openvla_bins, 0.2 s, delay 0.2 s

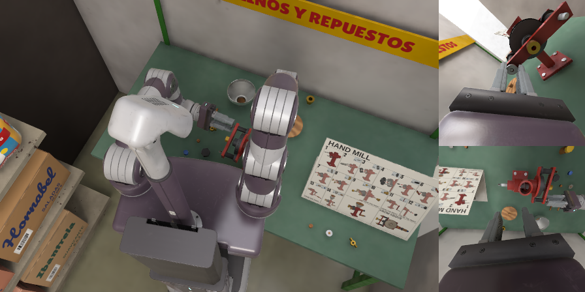R 181 -77 1268, 4 40 91, -98 -15 11, 43. L 39 -80 1518, 91 36 -19, -17 77 61, 23. Base. Camera 1515, -4 -41 -91

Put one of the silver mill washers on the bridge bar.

128 128 128 128 128 128 115 130 130 127 128 128 128 1 128 128 128
